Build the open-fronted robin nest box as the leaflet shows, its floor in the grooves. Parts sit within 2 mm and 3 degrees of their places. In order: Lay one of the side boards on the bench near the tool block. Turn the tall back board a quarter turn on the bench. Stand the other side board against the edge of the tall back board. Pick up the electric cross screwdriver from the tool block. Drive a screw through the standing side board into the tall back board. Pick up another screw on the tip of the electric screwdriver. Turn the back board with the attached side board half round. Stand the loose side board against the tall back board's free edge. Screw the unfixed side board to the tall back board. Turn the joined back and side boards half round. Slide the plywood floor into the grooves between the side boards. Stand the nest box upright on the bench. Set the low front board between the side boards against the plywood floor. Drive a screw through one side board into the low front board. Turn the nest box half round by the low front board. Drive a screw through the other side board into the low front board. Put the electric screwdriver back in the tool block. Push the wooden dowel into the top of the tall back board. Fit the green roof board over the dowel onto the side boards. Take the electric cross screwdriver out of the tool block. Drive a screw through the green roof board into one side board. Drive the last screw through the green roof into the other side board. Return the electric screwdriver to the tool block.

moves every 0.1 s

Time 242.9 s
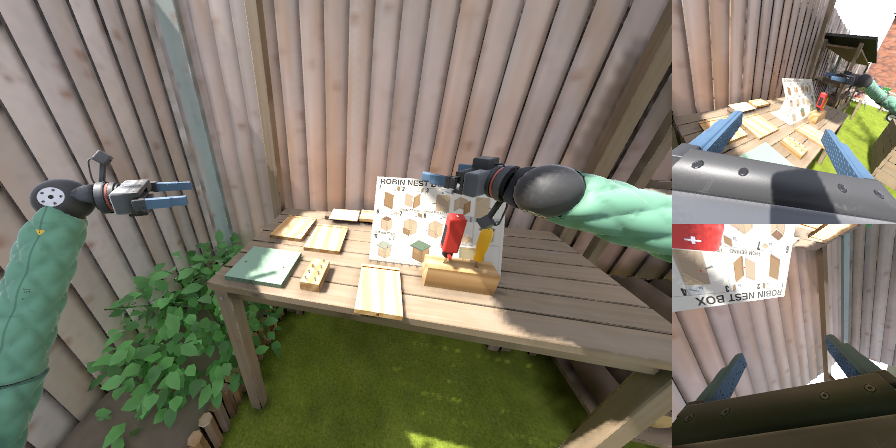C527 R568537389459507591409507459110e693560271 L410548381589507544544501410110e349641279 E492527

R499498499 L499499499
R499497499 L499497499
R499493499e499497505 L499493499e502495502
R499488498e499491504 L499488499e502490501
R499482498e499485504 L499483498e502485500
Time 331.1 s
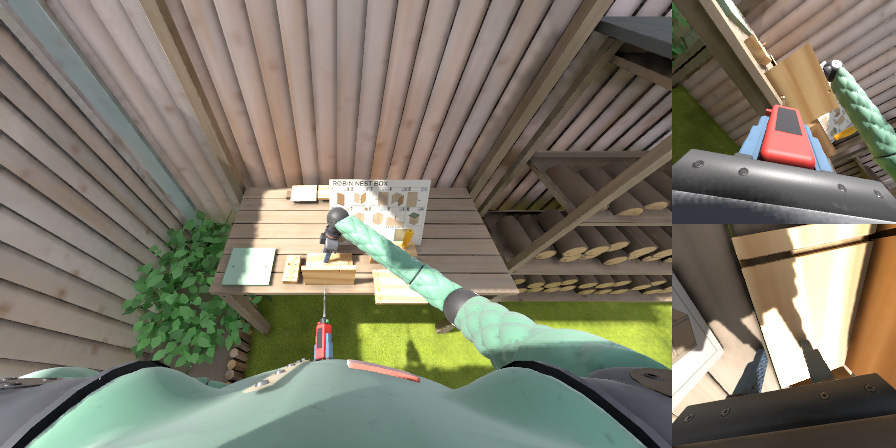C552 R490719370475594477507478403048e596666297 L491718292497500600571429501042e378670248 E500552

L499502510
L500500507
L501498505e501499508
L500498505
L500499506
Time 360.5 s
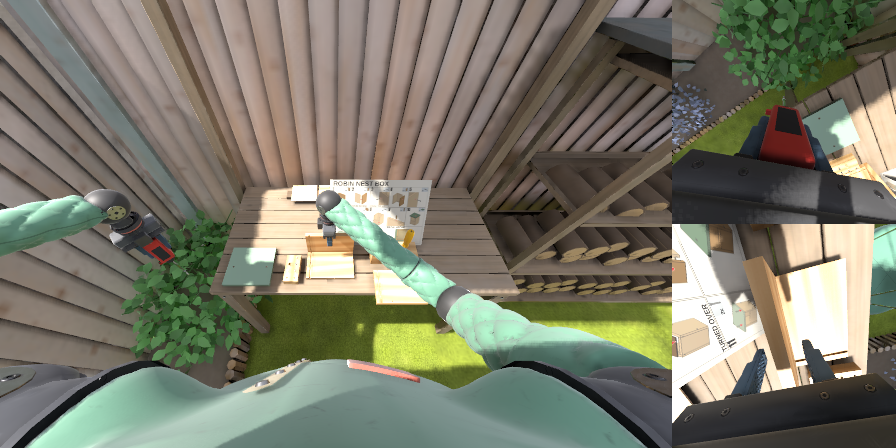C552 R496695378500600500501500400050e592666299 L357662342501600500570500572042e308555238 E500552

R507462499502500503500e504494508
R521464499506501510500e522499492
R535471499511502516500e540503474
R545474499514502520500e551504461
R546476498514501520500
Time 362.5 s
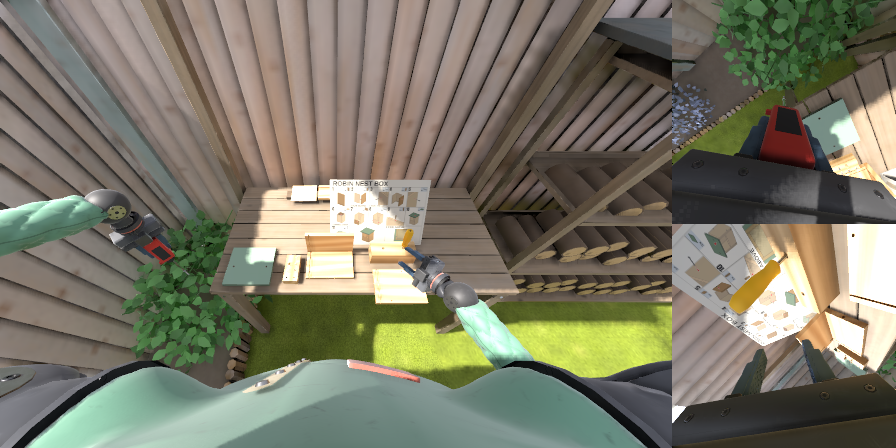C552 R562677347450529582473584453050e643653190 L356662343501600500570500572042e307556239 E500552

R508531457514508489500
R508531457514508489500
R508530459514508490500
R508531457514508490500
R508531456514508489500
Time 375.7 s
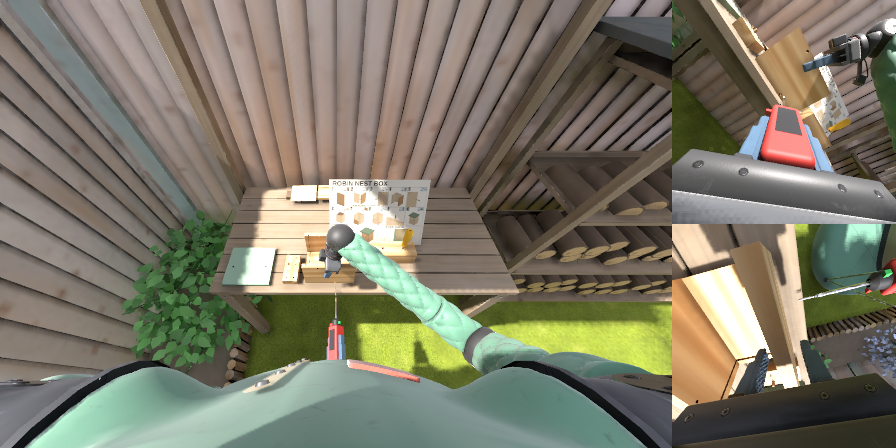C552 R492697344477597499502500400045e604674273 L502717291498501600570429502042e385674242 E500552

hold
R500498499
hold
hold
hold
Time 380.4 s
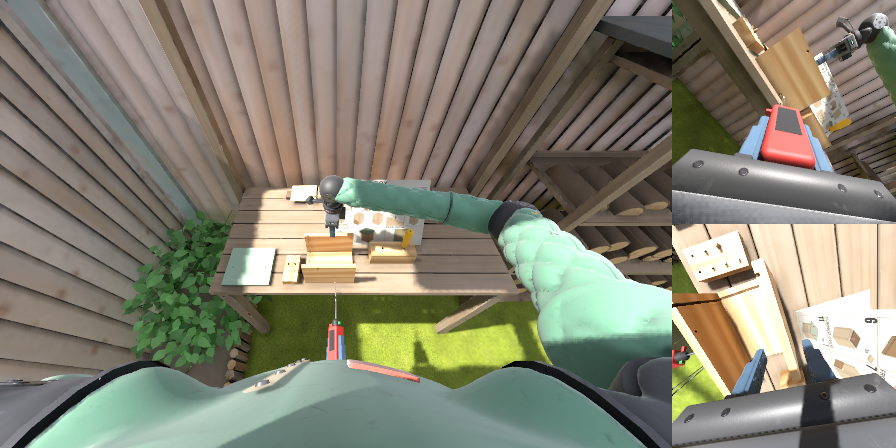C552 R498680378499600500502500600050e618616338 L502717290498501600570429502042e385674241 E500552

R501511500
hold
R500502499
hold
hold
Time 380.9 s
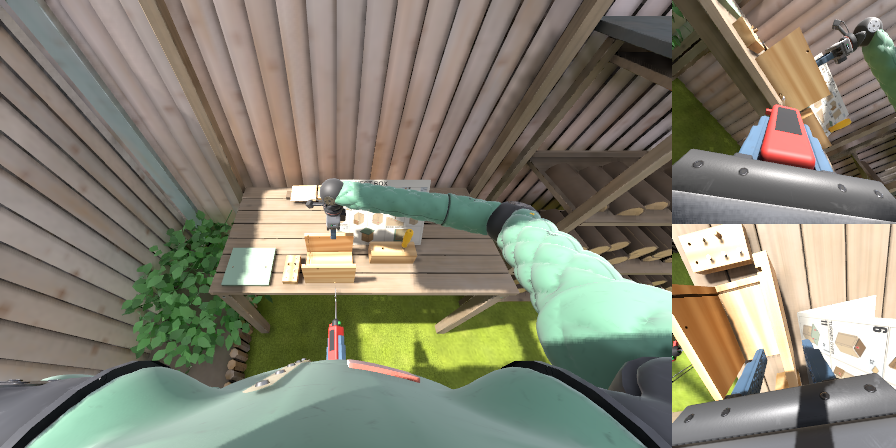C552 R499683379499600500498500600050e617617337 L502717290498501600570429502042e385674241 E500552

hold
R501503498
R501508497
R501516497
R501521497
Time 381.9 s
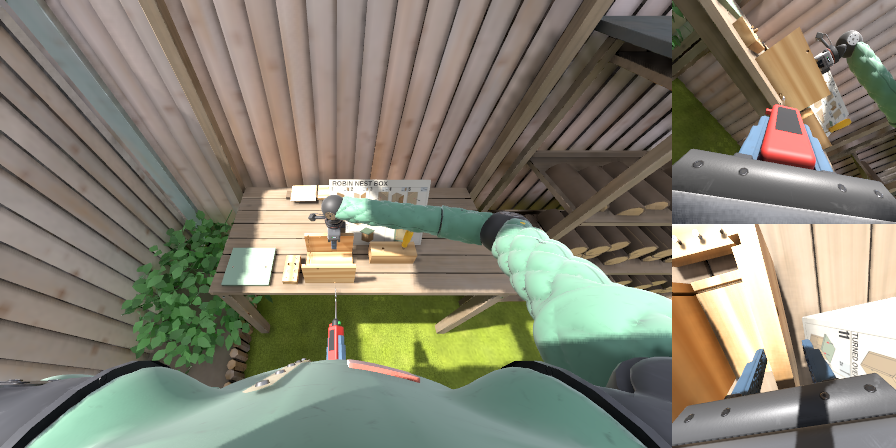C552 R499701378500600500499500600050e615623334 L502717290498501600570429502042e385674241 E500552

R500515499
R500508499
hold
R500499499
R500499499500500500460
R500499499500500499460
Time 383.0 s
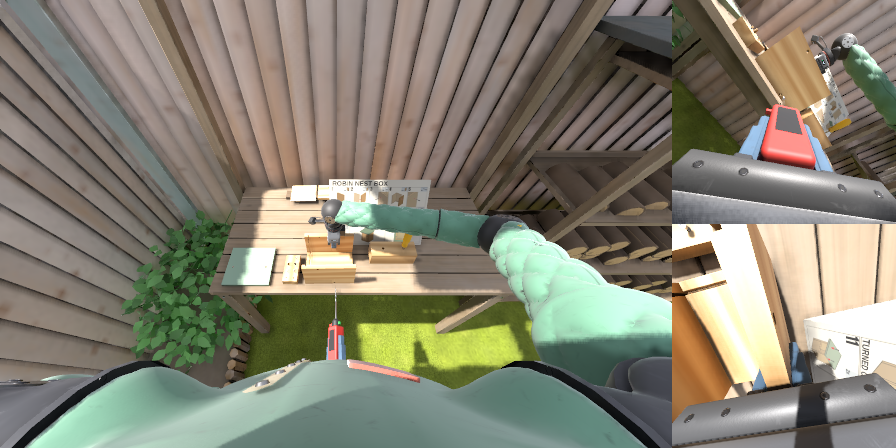C552 R499706378500600500498500600016e614625333 L502717290498501600570429502042e385674241 E500552

R500500499
R500501499
hold
hold
hold
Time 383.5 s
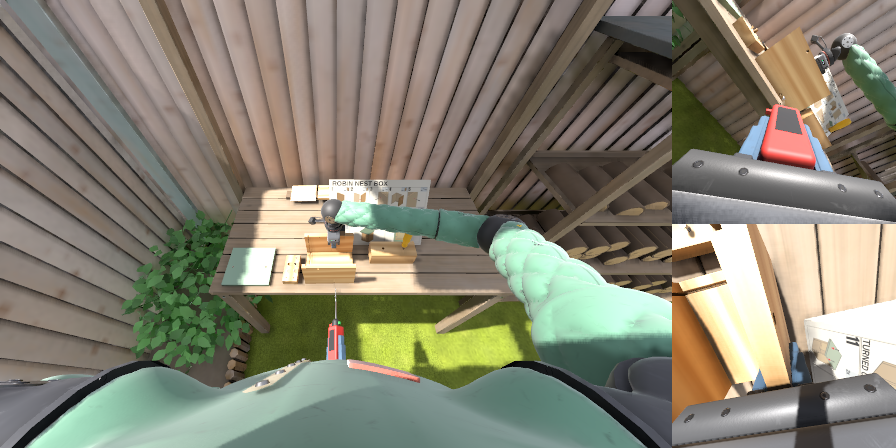C552 R499706378500600500498500600016e614625334 L502717290498501600570429502042e385674241 E500552

L499501504501501500500
L497503508
L496504512501500500500
L497504512501500500500
L498502510
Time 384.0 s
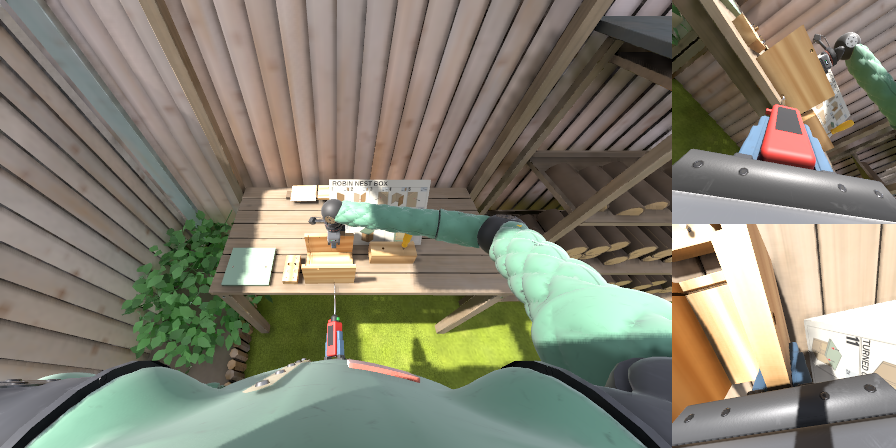C552 R499706378500600500498500600016e614625334 L500719295499500600570429500042e384674243 E500552

L499500508
L500498506
L500498505
L500498505
L500498506e501499508
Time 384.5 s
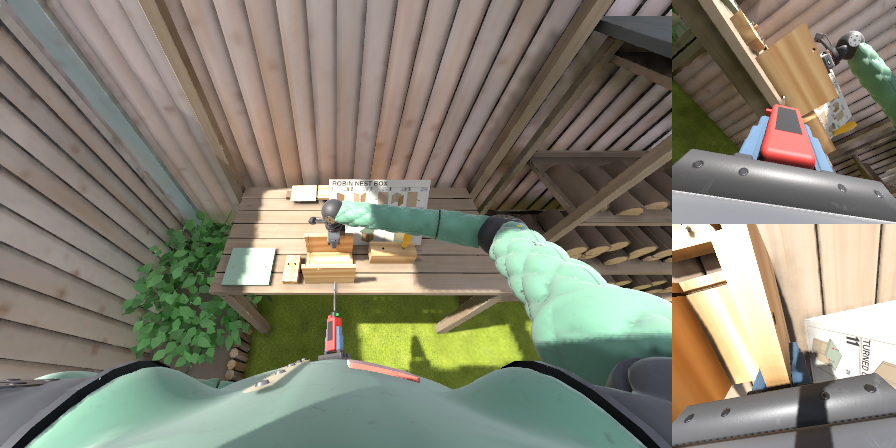C552 R499706378500600500498500600016e614625333 L500719298499499600570429500042e384673245 E500552

L500498506e501499509
L500499505
L500499504
L500498503
hold
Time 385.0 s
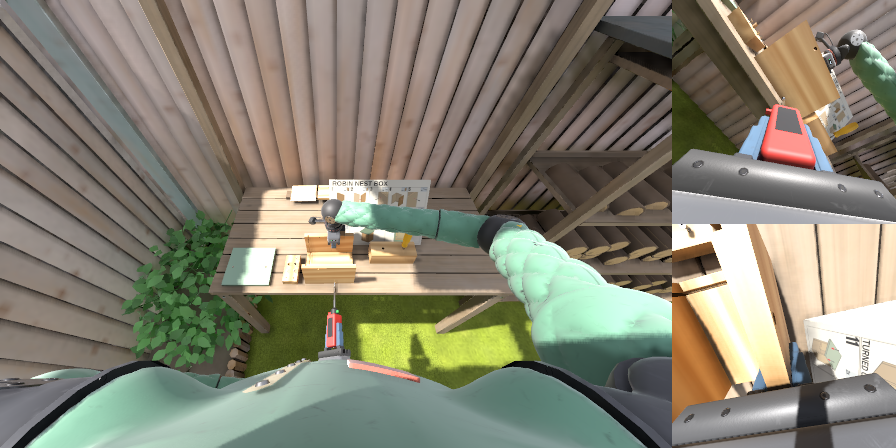C552 R499706378500600500498500600016e614625333 L500719301499500600570429500042e384673247 E500552

L500498501
hold
hold
R500501497 L500498502
R500501495 L500498504
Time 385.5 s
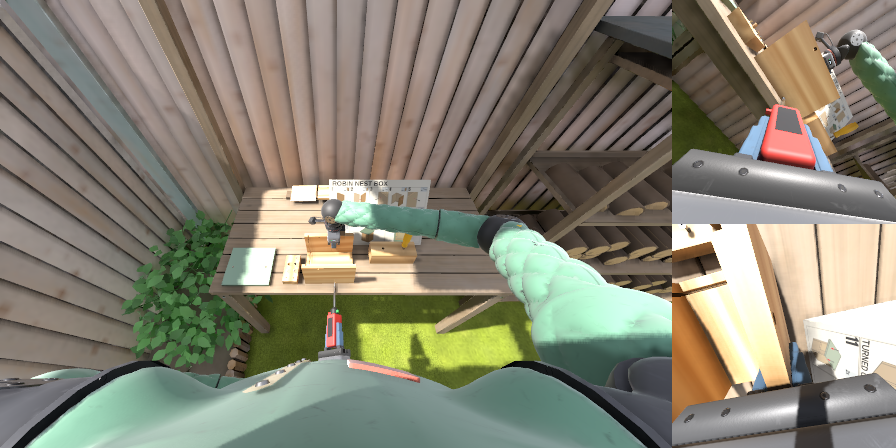C552 R499706378500600500498500600016e614625333 L500719301499500600570429500042e384673247 E500552

R501501494 L500498505
R500501492 L500498506
R500502491 L500498508
R500501491499500500500 L500498507
R500502490 L500498509
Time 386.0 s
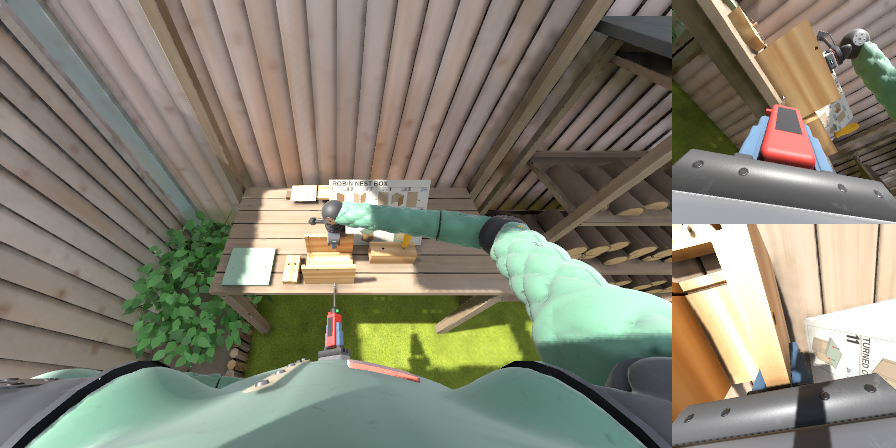C552 R499706377500600501499499600016e615625333 L500720301499500600570429501042e384673247 E500552

R500503489 L501497510
hold
R500504489 L500497510
hold
hold
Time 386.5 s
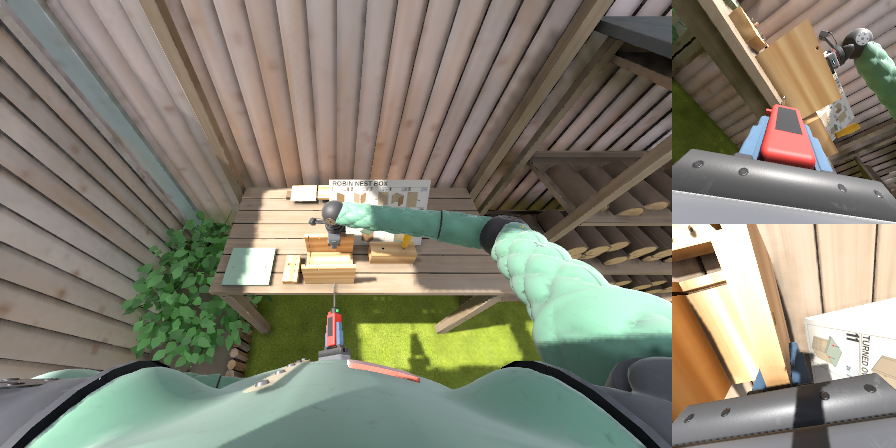C552 R499705377500600503499497600016e615625333 L500720301499501600570429501042e384673247 E500552

L500497510502500501500
hold
L500497509
hold
hold
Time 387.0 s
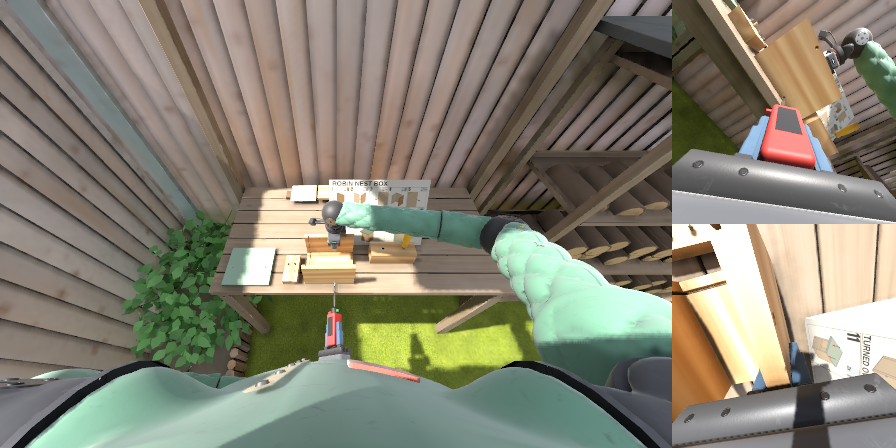C552 R499705377500600503499497600016e615625333 L500720302499500600570429501042e384673247 E500552

hold
hold
hold
L500497510
L500497512
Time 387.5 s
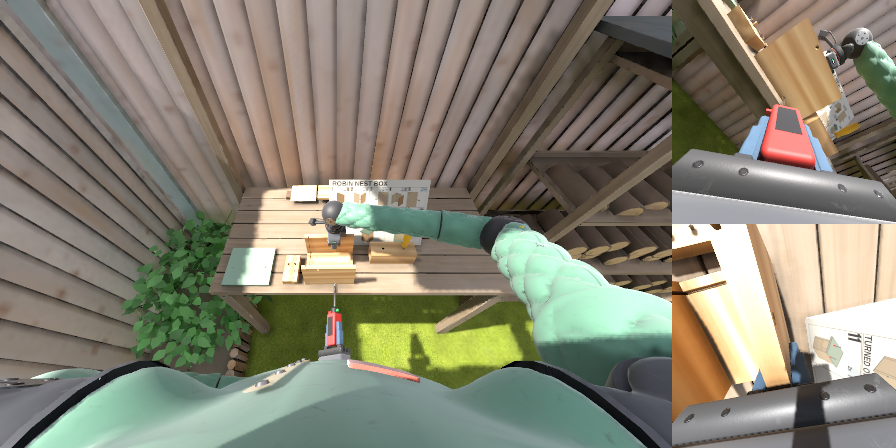C552 R499705377500600502498498600016e615625333 L500720302499500600570429501042e384673247 E500552

L500497513
L500497513
L500497514
hold
hold
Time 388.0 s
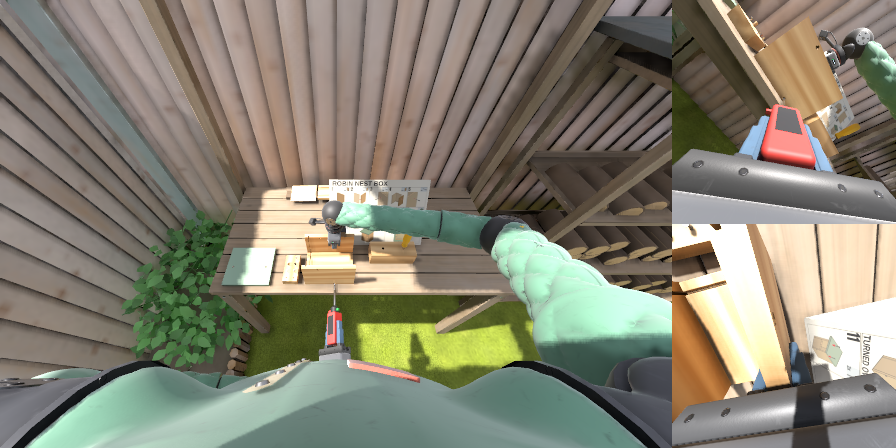C552 R499705377500600503499497600016e615625333 L500720303499500600570429501042e385673247 E500552

L499497513
L499497514
hold
hold
L500496514
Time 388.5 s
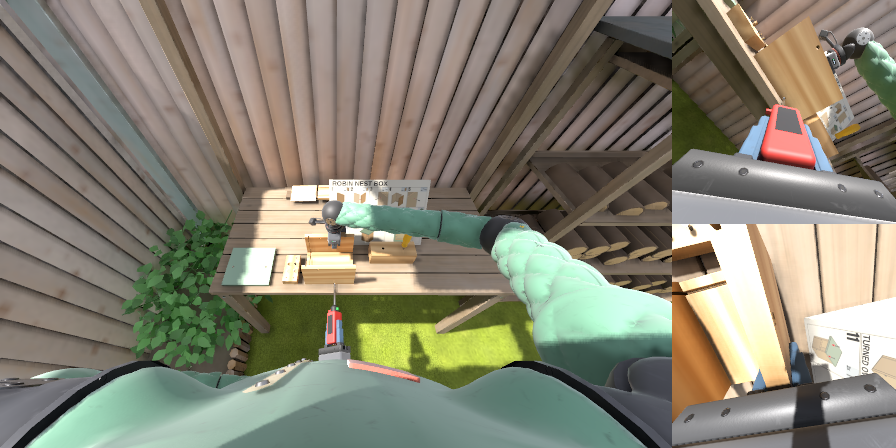C552 R499705377500600503499497600016e615625333 L500720303499500600570429501042e384673248 E500552

hold
L500497514
hold
L500497514
hold
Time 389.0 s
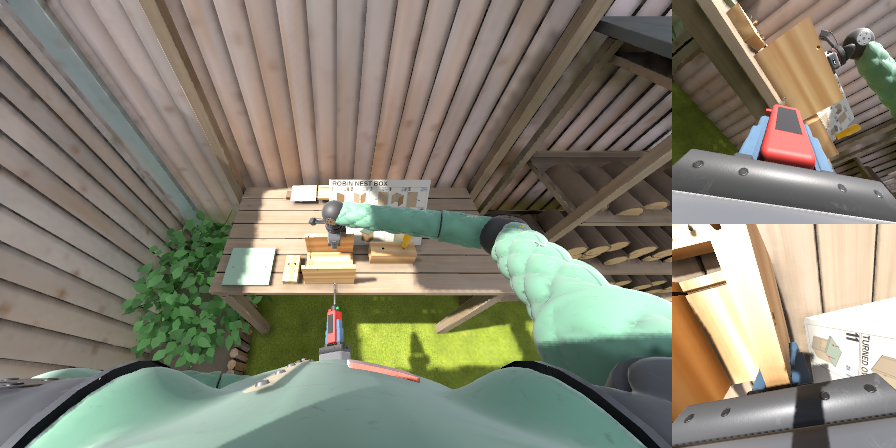C552 R499705377500600503499497600016e615625333 L500720304498500600570428501042e385673248 E500552

L499496514
hold
L499497514
L500497514
hold
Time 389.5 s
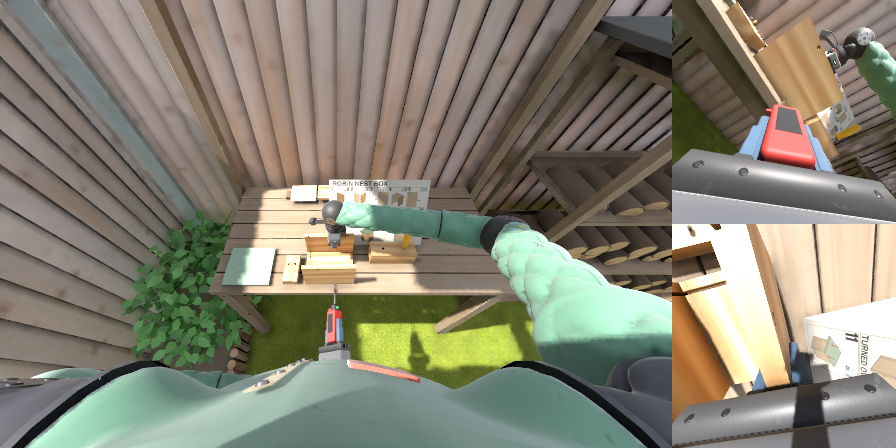C552 R499705377500600503499497600016e615625333 L500720305499500600570428501042e385673248 E500552

hold
L499497514
hold
L500497515
hold
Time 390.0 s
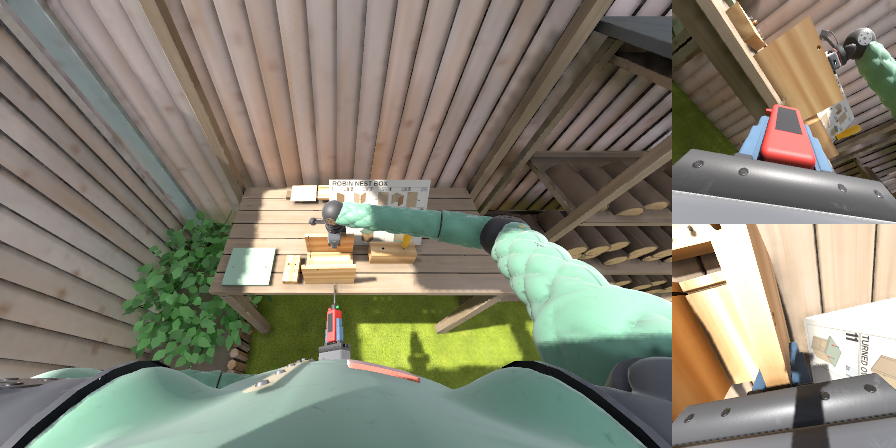C552 R499705377500600503499497600016e615625333 L500720305499500600570428501042e385673248 E500552

hold
hold
L499496514
L499496514
hold
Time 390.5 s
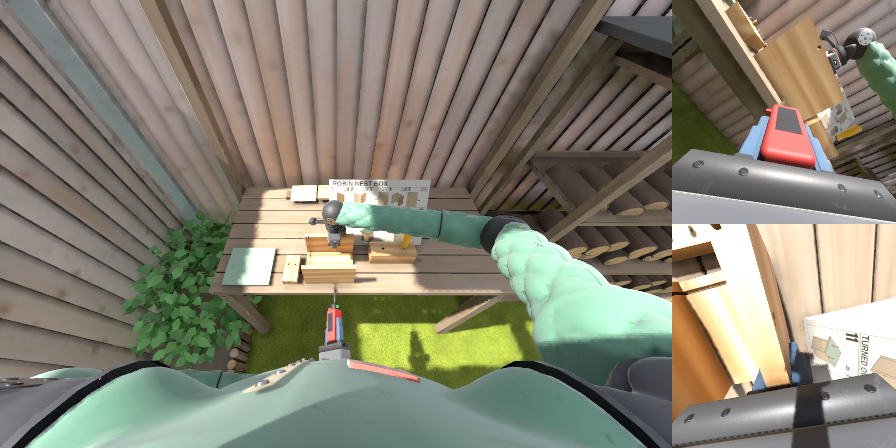C552 R499705377499600503499497600016e615625333 L500720305499500600570428501042e385673248 E500552

L500497514
L500497514
hold
hold
R499505492 L499497511
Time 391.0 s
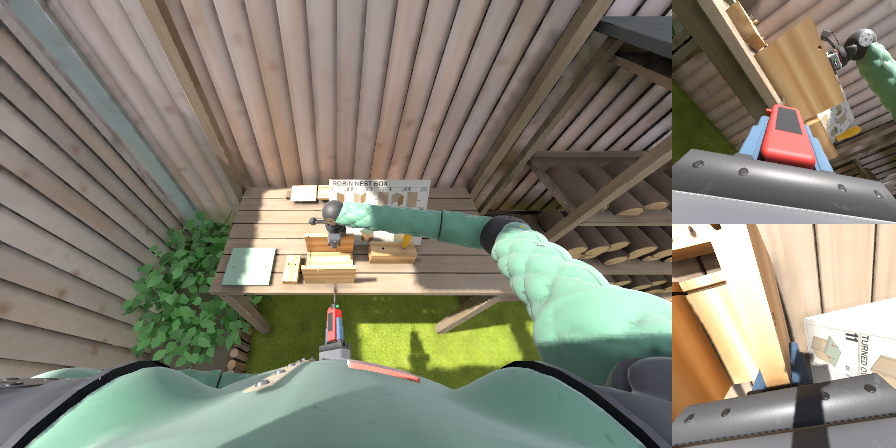C552 R499705377499600503499497600016e616625333 L500720306498500600569428501042e385673248 E500552

R499505496 L499497507
R499504498 L499498502
R499502499 L500498496
L500498486
L500498476
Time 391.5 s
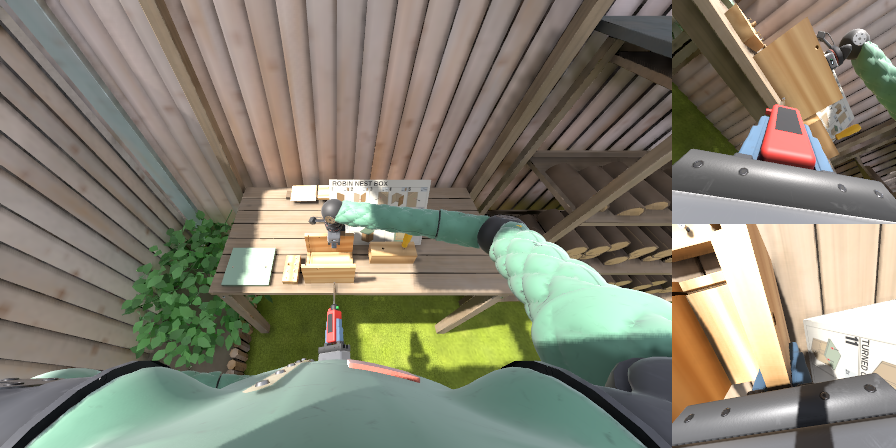C552 R499706378500600500499500600016e614625333 L500720304499499600571429500042e384673247 E500552

L500499472e500501491
L500499475
R500501498 L500498486
hold
hold
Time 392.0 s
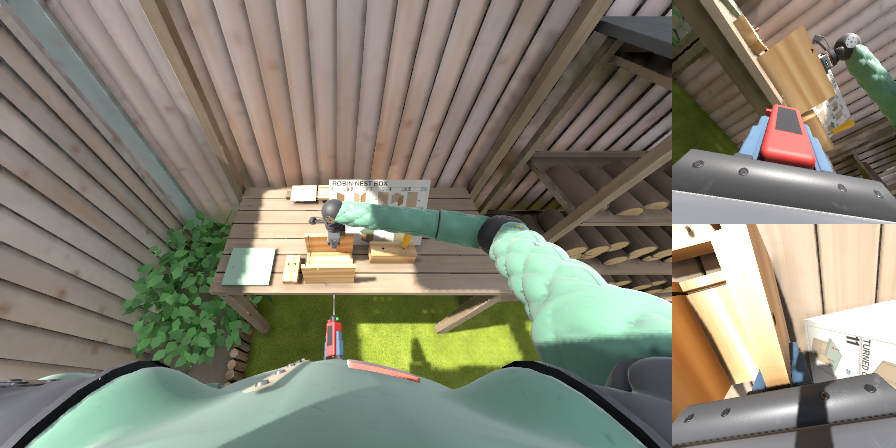C552 R499706378500600500499500600016e614626333 L500720294499499600571429500042e384674243 E500552

hold
hold
R500495499
R500489499
R500480499
R500475498
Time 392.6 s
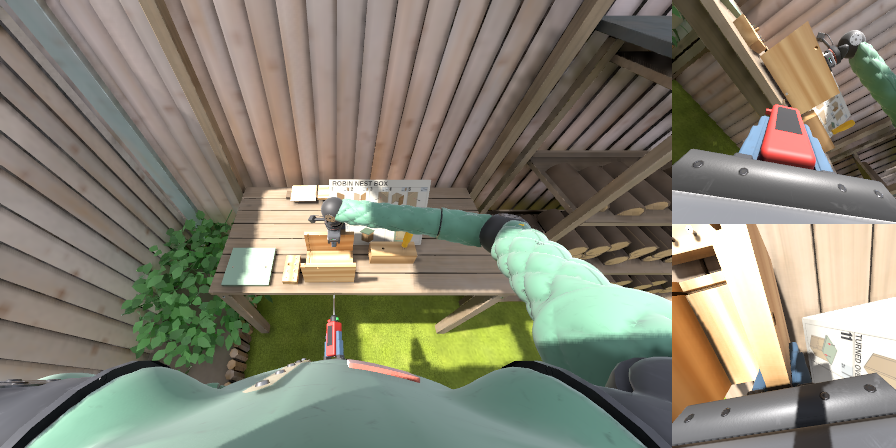C552 R499701378500600501499499600016e615624333 L500720294499499600571429500042e384674242 E500552

R500471498
R500472498499501500500e501489507
R503476498499507500500e503492504
R507481495499514500500e507498498
R513489492498522501500e511505490
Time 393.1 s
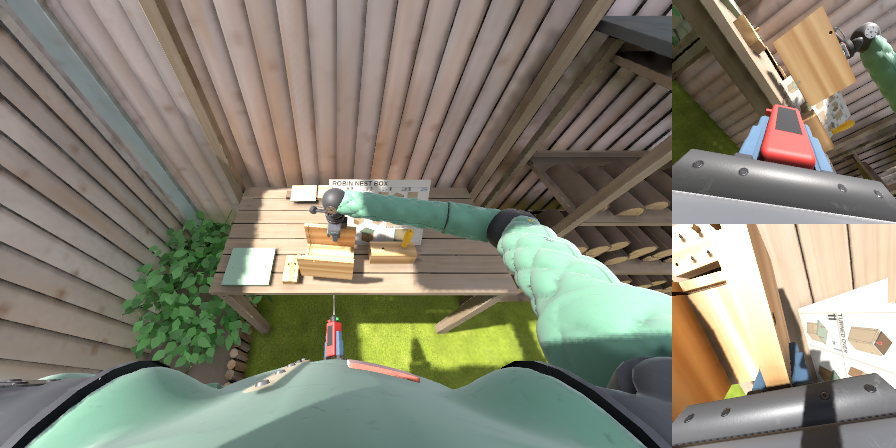C552 R501691376500600501513499599016e618620334 L500719294499499600571429500042e384674242 E500552

R516494490499527501500e513509486
R517497488499530500500e513512484
R515498484498531500500e511514483
R513497484498530501500e510513483
R511498483499531501500e510513482 L500499499
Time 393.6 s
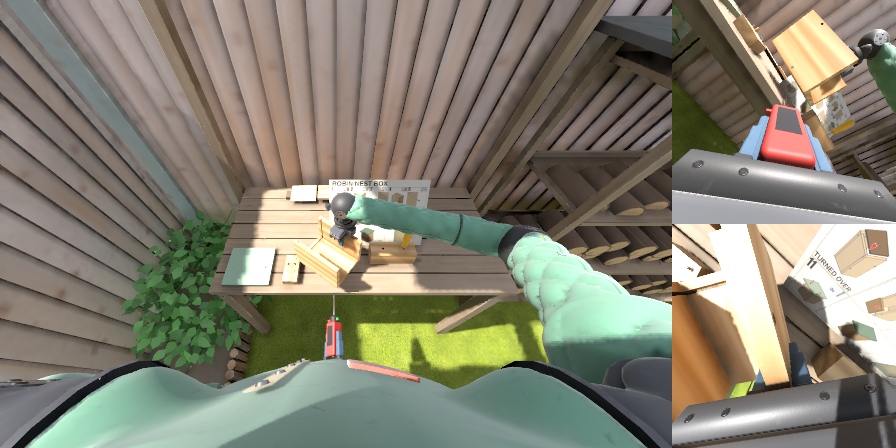C552 R509691370501600501564499577016e625627326 L500720294499499600571429500042e384674242 E500552

R509498482499530501500e508513483
R507497481499530501500e507514483
R504497480499530502500e505516482
R502497479499531501500e503517482
R500497479499530501500e501517482
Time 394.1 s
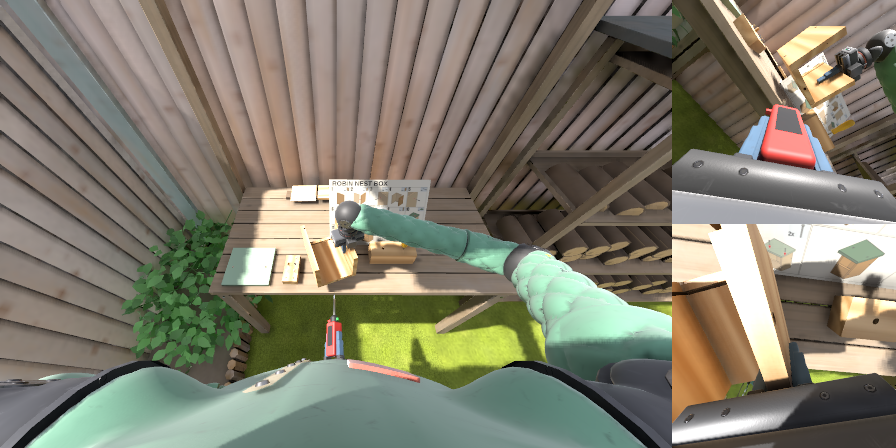C552 R512691361501600500596499529016e628635316 L500720294499499600571429500042e384674243 E500552

R498497479500530501500e499518482
R496498479500531502500e497519481
R493497480500530502500e494520482
R491497482500530502500e491521483
R489497482500529501500e489521484
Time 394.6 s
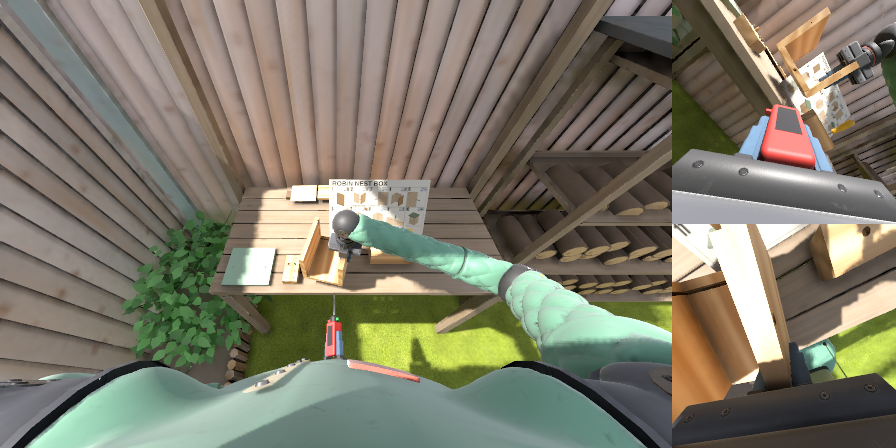C552 R509691351501600500596499472016e626645307 L500720294499499600571429500042e384674243 E500552

R487497483501530501500e486521484
R485497485501530502500e484522483
R484497486501530502500e481523483
R483497488501531501500e478523483
R481497490501531501500e475522484
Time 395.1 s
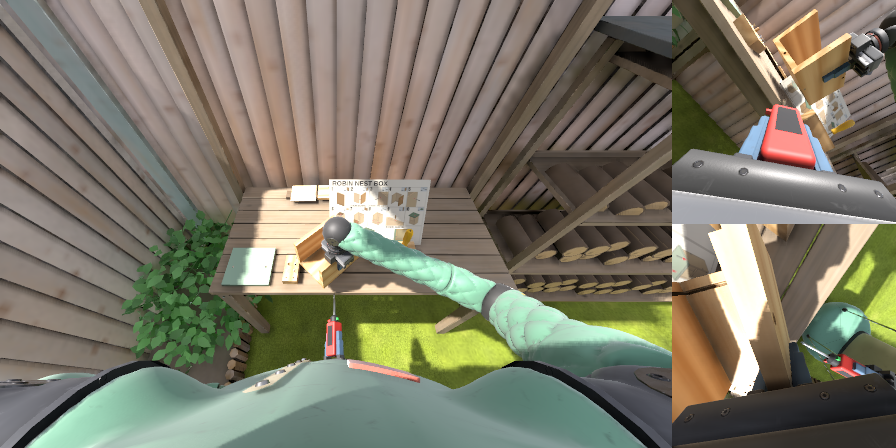C552 R502691344501600499565499424016e617657298 L500720294499499600571429500042e384674243 E500552

R481497492501530501500e473521484
R481497495501529501500e473520485
R481497497502527501500e473519486
R483497499502525501500e474516488
R484498500501523500500e475514489
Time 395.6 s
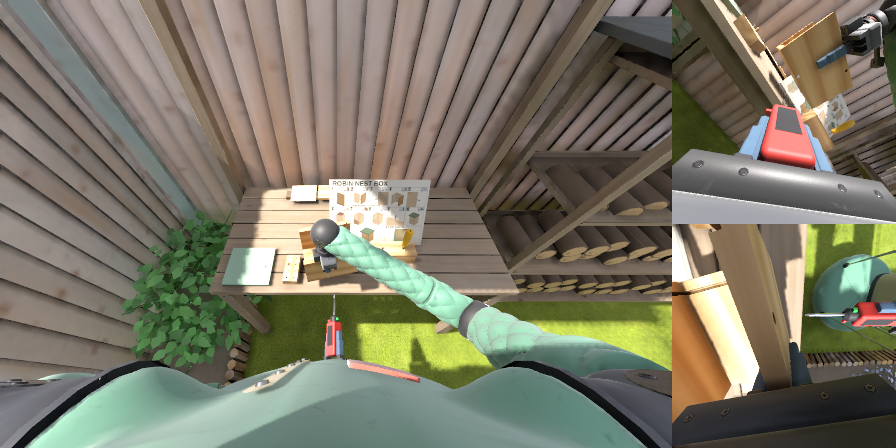C552 R494691343500600499523499403016e602668289 L500720294499499600571429500042e385674243 E500552

R487501500501519500500e479511491
R490504500502514500500
R495508500502508500500
R499510500
R502510500
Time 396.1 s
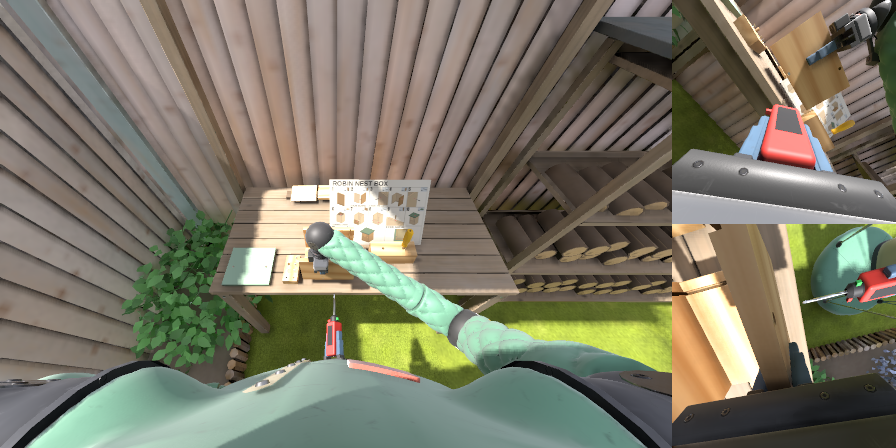C552 R489696343500600498501498400016e596672284 L500720294499499600571429500042e385674243 E500552

R502510499
R501510499
R500510499
R500510499e503499500
R500511499
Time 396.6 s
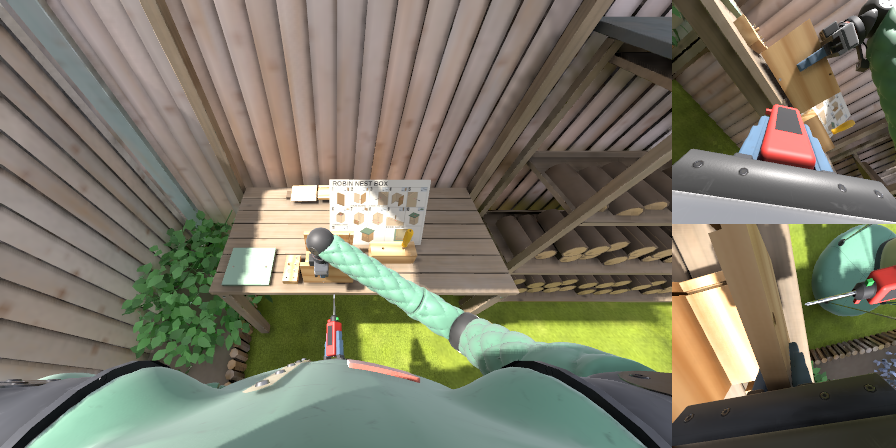C552 R489703343500600498501498400016e596673282 L500720294499499600571429500042e385674243 E500552

R501509500
R501507500502500500534
R501503500
hold
hold
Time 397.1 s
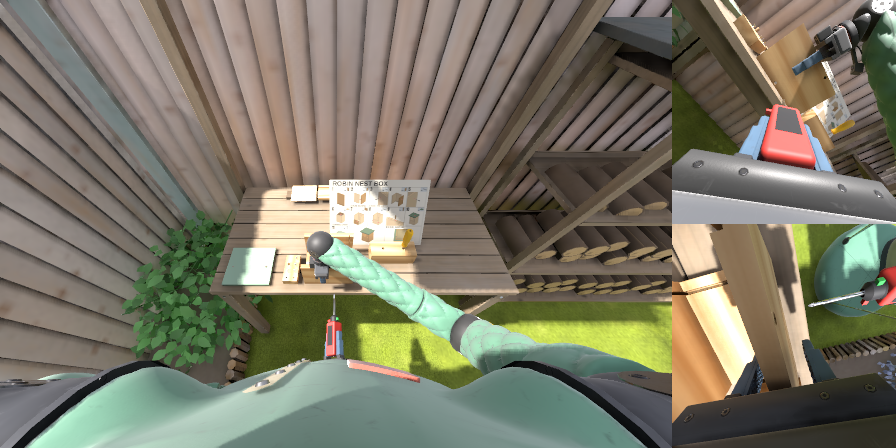C552 R489706343500600500501500400050e597673282 L500720295499499600571429500042e385674243 E500552

hold
hold
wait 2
R501488499
R501477499
R500465499e497496512
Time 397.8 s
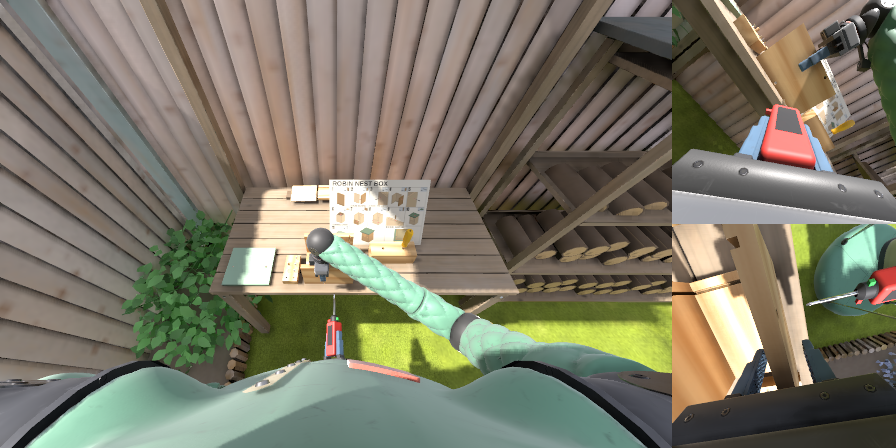C552 R489700343500600500501500400050e597673282 L500720295499499600571429500042e385674243 E500552

R500461500500499500500e496494516
R500459504500495500500e496492521
R500462508501490500530e498489525
R500473514502483500500e503485528
R499482519502477501500e507481531
